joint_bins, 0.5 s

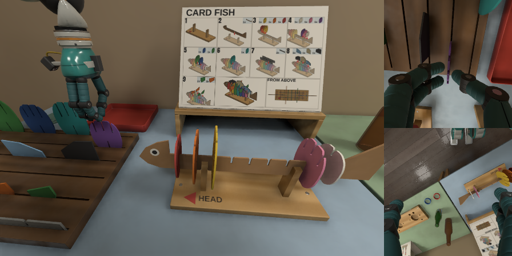R joints -18 147 61 98 -36 97 139, 316 -196 485, 0 0 -100, 0 100 0, 126, tips 0 -75 146, 12 74 147, -12 74 147. L joints 60 95 -71 109 -84 70 54, 359 434 107, -6 -3 -100, 89 45 -6, 10, tips 0 14 145, 12 -13 146, -12 -13 147. Torso joints 487. Base. Head 32 32. Camera 184 47 284, 72 44 -53, 52 -85 0

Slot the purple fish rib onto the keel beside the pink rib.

128 128 128 128 128 128 128 255 128 128 128 128 128 128 128 128 128 121 121 125 126 118 119 133 20 128 128 128 128 128 128 128 128 128 128 128 128 128 128 128
